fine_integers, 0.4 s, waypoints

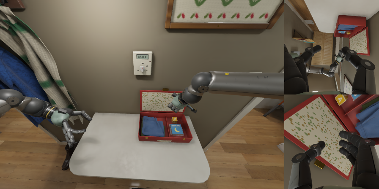R 600 -194 271, 59 0 -81, -65 59 -47, 32, tips 0 -24 145, 23 26 147, 0 25 146, -23 26 147. L 411 319 278, 1 -82 -57, 100 0 1, 49, tips 0 34 145, 23 -103 129, 0 -32 147, -23 -102 129. Base. Camera 140 6 723, 77 4 -64, 5 -100 0
59960,-19373,27142,-11508,22842,-3788,3210,0,-2436,14458,2303,2594,14656,0,2544,14647,-2303,2590,14653,41102,31918,27775,16412,16399,-8488,4882,0,3404,14512,2303,-10285,12899,0,-3248,14670,-2303,-10241,12941,0,0,0

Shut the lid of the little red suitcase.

60676,-17268,30234,-13998,20877,-5060,2733,0,-2356,14460,2303,2132,14655,0,2088,14647,-2303,2128,14652,41110,31907,27769,16409,16399,-8488,4948,0,3445,14517,2303,-10252,12859,0,-3275,14672,-2303,-10277,12923,2,-1,-2
